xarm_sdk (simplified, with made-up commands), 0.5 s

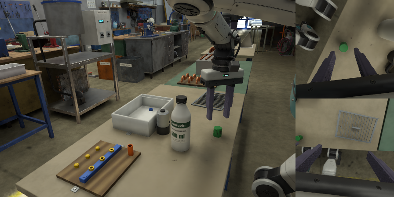R 381 -221 275, 0 0 -100, 0 -100 0, 128. L 338 51 83, 0 0 -100, 74 67 0, 53. Base. Camera 190 714 409, 52 -77 -37, -84 -54 -5
right.set_servo_cartesian([381.1, -220.8, 274.5, -180.0, 0.0, 0.0])
right.set_gripper_position(850)
left.set_servo_cartesian([337.7, 51.1, 82.6, 179.7, -0.1, 132.2])
left.set_gripper_position(351)
base.move(0.0, 0.0, 0.0)

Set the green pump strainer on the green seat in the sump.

right.set_servo_cartesian([381.1, -220.9, 274.4, -180.0, 0.0, 0.0])
left.set_servo_cartesian([333.3, 50.9, 61.1, 180.0, 0.3, 137.2])
base.move(-0.2, 0.0, 0.0)
